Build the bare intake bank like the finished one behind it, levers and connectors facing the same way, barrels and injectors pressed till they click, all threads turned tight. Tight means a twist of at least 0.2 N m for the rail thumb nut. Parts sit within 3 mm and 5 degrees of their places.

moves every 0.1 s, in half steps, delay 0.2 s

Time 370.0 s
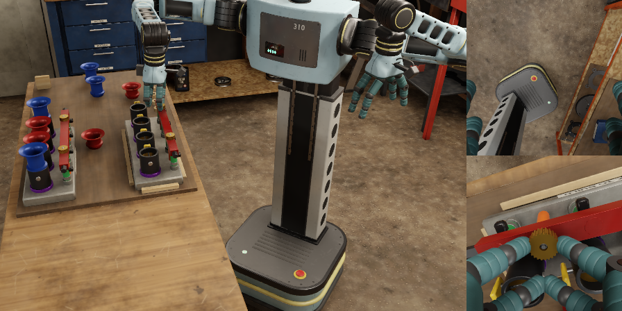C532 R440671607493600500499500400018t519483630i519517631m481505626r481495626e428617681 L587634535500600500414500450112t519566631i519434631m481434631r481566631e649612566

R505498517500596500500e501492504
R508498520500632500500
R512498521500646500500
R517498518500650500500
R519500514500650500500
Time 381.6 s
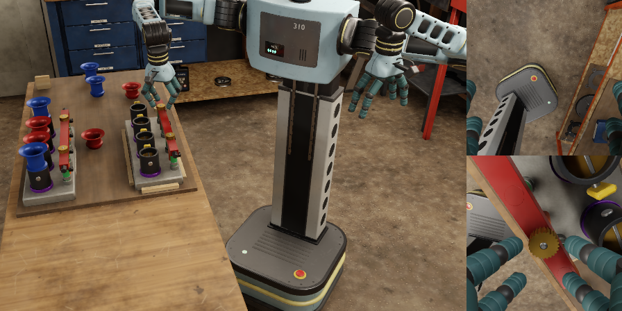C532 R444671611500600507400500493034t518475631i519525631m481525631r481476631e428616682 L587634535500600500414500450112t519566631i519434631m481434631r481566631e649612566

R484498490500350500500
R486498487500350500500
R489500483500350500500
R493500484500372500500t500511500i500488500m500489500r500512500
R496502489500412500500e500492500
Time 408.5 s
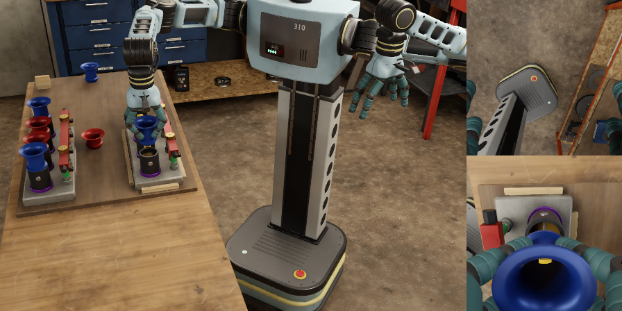C532 R443662548500600500403500474018t519483629i519517629m481517629r481484629e446608625 L588634535500600500414500450112t519566631i519434631m481434631r481566631e649612566

hold
hold
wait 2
R497498505
hold
hold
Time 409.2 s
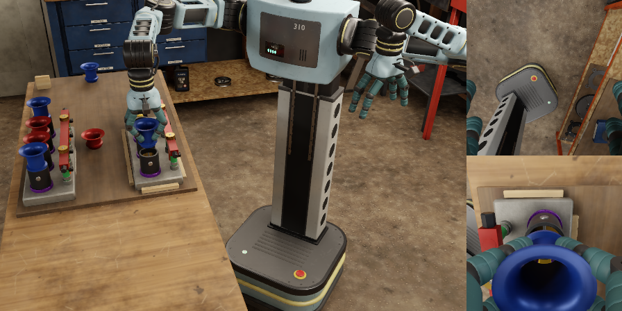C532 R443663548500600500403500474018t519483629i519517629m481517629r481484629e445608625 L588634535500600500414500450112t519566631i519434631m481434631r481566631e649612566

hold
R501510506
R500520508
R500530508
R499532506m501485494r501513496
R499528504
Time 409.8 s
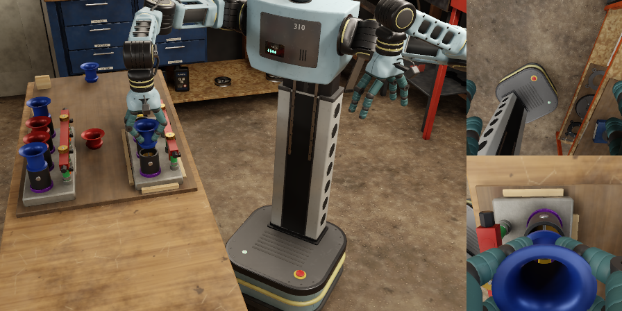C532 R443665548500600500403500474018t519483629i519517629m481517629r481484629e445609626 L588634535500600500414500450112t519566631i519434631m481434631r481566631e649612566

R500524502
R500520502
R499516504
R499510504
hold
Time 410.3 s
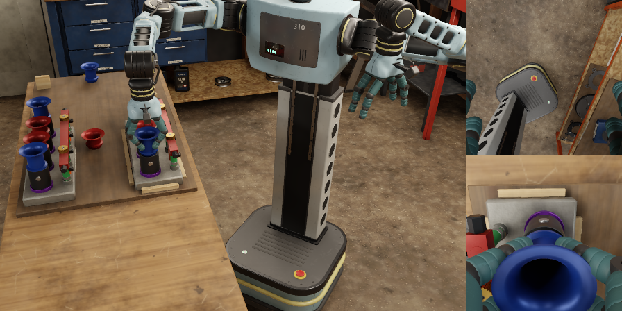C532 R443671548500600500403500474018t519483629i519517629m481517629r481483629e444612625 L588634535500600500414500450112t519566631i519434631m481434631r481566631e649612566

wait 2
R499502504t500505499i500493498m500492498r500507498
Rt500499500i500499500m500499500r500499500
Rt500498500i500502500m500502500r500498500
Rt500496500i500504500m500504500r500496500
R499500504t500489501i500511501m500511501r500488501
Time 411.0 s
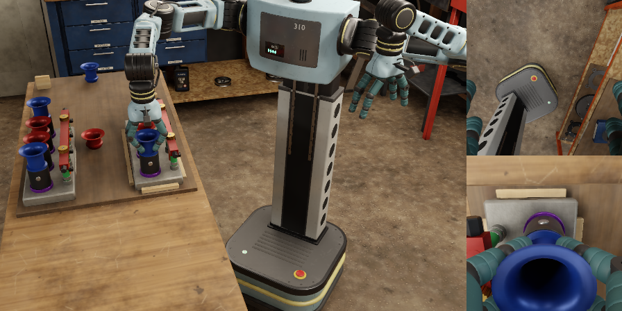C532 R443672548500600500403500474020t519482629i519518629m481518630r481482630e444612625 L588634535500600500414500450112t519566631i519434631m481434631r481566631e649612566

R499496504t500473501i500527501m500527501r500473501
Rt500478501i500526501m500523501r500476501
R502494502i500517500r500484500
Ri500506500r500494500
R502496502
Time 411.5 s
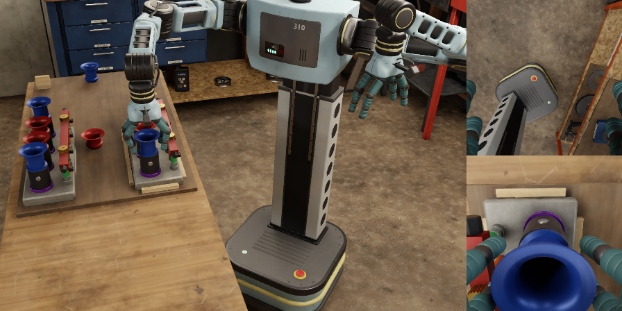C532 R443671548500600500403500474071t519457631i519544631m481542631r481457631e444612626 L588634535500600500414500450112t519566631i519434631m481434631r481566631e649612566

R499496504
R499494504
hold
R500492502
R500482502
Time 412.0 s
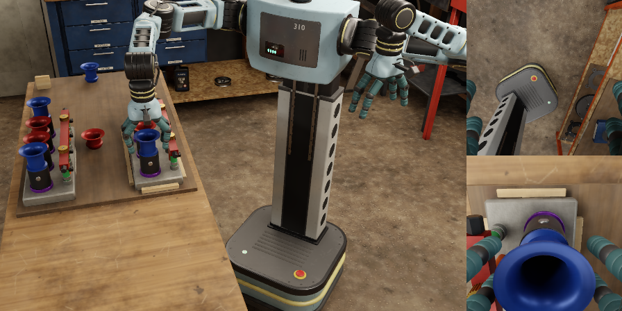C532 R443671548500600500403500474071t519456631i519544631m481544631r481456631e444612626 L588634535500600500414500450112t519566631i519434631m481434631r481566631e649612566

R500464502
R499434504
R499410506500502500500
R488406516502510500500
R471418529502522500500t499499500i500501500m500501500r500499500
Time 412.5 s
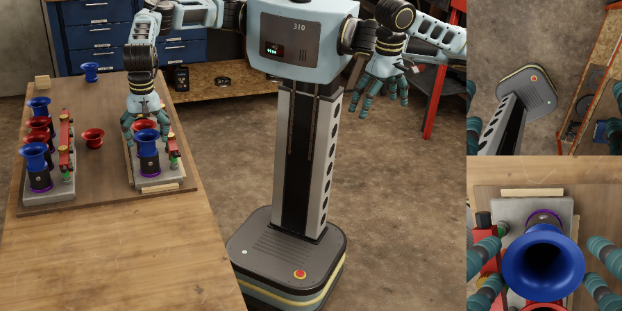C532 R443659548500600500403500475071t519456631i519544631m481544631r481456631e445608626 L588634535500600500414500450112t519566631i519434631m481434631r481566631e649612566

R444450552500540500500
R422484569500558500500
R407516585500570500500
R401538590500574500500e451510578
R403552590500574500500e456516574
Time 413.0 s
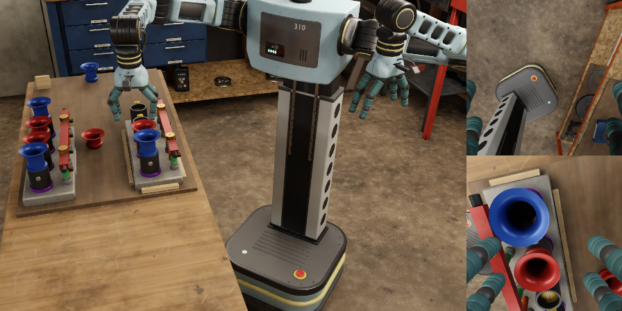C532 R431652558500600500400500505073t518456631i519544631m481544631r481456631e439604635 L588634535500600500414500450112t519566631i519434631m481434631r481566631e649612566

R406560589502572500500e463520568
R409566585502572500500
R409572583500572500500
R409574583500570500500
R414574580500566500500
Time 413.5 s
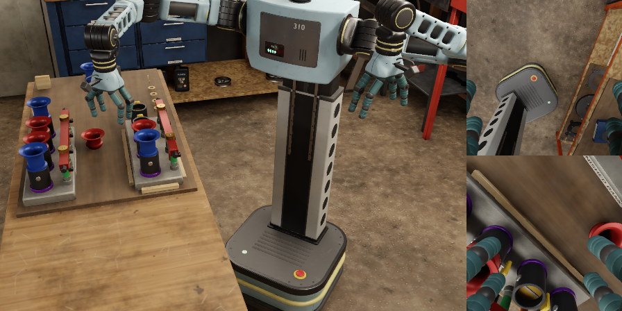C532 R411665576500600500417500555073t518456631i519545631m481544631r481455631e431609651 L588634535500600500414500450112t519566631i519434631m481434631r481566631e649612566

R424566570500558500500
R439556559500548500500
R456540542502534502500
R471528529502522502500
R485514515500512502500
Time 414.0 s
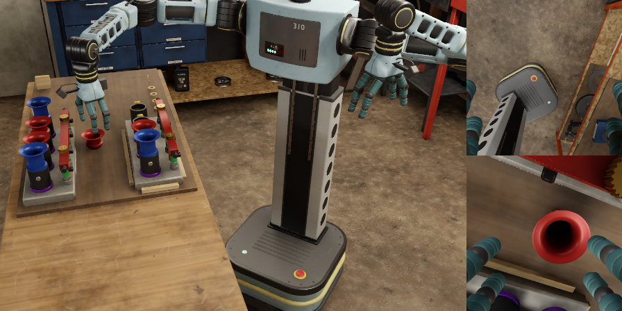C532 R396678590501600500445501584073t518456631i519545631m481544631r481455631e428615659 L587634535500600500414500450112t519566631i519434631m481434631r481566631e649612566

hold
R499500504500502500500
hold
hold
hold
hold
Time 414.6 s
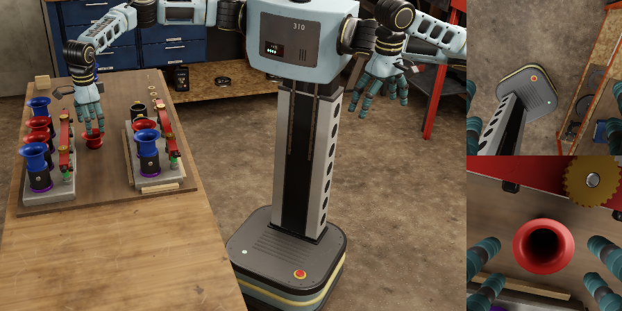C532 R394680592500600500450500587073t518456631i519545631m481544631r481455631e428615660 L587634535500600500414500450112t519566631i519434631m481434631r481566631e649612566

hold
R502498500
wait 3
R504518501
R504538501
R504556501
R502562502t500507500i500494500m500493500r500506500
R502552502t500513500i500488500m500487500r500512500
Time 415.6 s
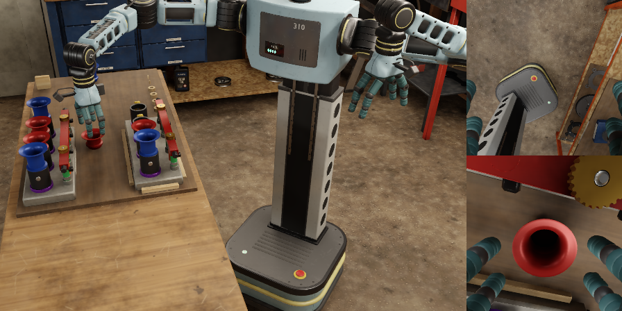C532 R394685591500600500450500587073t518456631i519545631m481544631r481455631e428617659 L587634535500600500414500450112t519566631i519434631m481434631r481566631e649612566

R502538502t500513500i500488500
R502520502t500512500i500488500m500488500r500512500
R500510500t500512500i500488500m500488500r500512500
Rt500511500i500488500m500488500r500512500
R502502502t500501500i500497500m500497500r500503500
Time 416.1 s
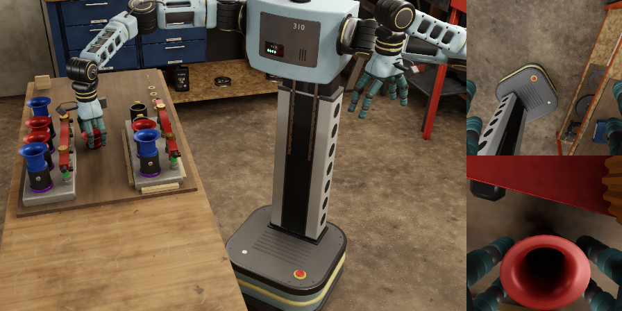C532 R394693591500600500450500587045t518471631i519532631m481531631r481468631e428620658 L587634535500600500414500450112t519566631i519434631m481434631r481566631e649612566

R502502502t500505498i500491497m500491497r500509497
R502502502t500510496i500483494m500483494r500517494
R502502502t500514496i500479493m500479493r500521493
R502502502t500509498i500486496m500486496r500514496
R502502502t500505499i500492498m500492498r500509498
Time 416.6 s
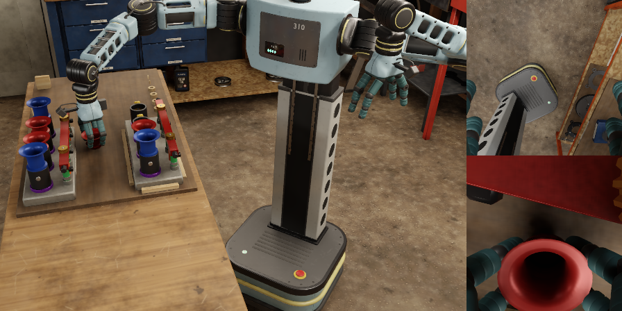C532 R394694591500600500450500587028t518478629i519522629m481522629r481478630e428620658 L587634535500600500414500450112t519566631i519434631m481434631r481566631e649612566

R502502502m500492498
hold
R502502500
hold
R502504502
R502502502t500506498i500489497m500489497r500511497
R502500502t500508498i500487496m500486496r500514496
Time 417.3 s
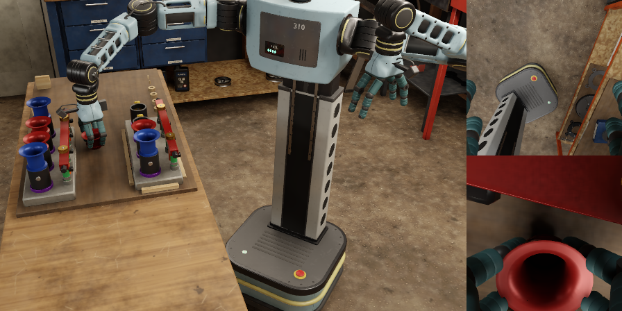C532 R394695591500600500450500587027t518479629i519522629m481521629r481478630e428621658 L587634535500600500414500450112t519566631i519434631m481434631r481566631e649612566

R504488501500496500500t500509497i500485495m500484495r500516495
R510470502500490500500e501482506
R530442502500470500500i500485496
R553420503500450500500t500504499i500493499m500492498r500509498
R573408501500430500500t500505499i500491498m500491497
R587408502500416500500t500506499i500489497m500488497r500512497
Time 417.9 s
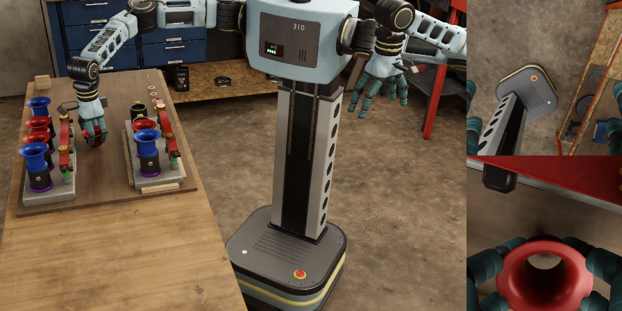C532 R397689591500600500442500581025t518480629i519521629m481521629r481478629e428617661 L587634535500600500414500450112t519566631i519434631m481434631r481566631e649612566

R594416501500408500500t500508498i500486496m500486496r500515496
R598424502500404500500t500509498i500485496m500485496r500516495
R598432502500402498500
R596440502500404498500e503478507
R587456502502414498500
